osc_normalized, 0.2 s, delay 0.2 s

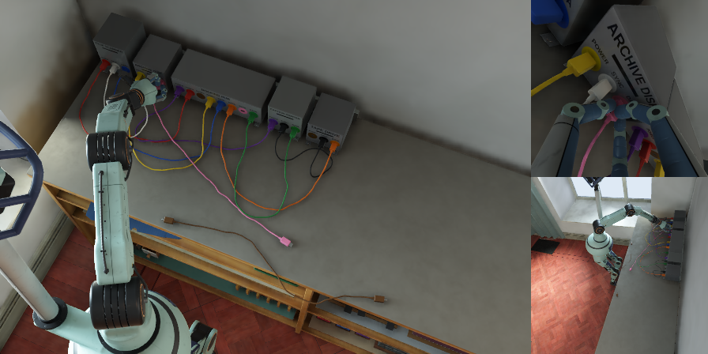R 733 308 876, 81 -1 -59, 28 -87 40, 5, tips 0 -14 144, 1 0 137, -14 9 145. Base. Camera -199 -447 2512, 40 15 -90, 36 -93 0

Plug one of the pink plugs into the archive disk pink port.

[-0.008, -0.001, 0.007, 0.000, 0.000, 0.000, 0.88, 0.000, -0.055, 0.021, 0.039, 0.019, 0.016, -0.069, 0.041, 0.029, 0.000, 0.000, 0.000]
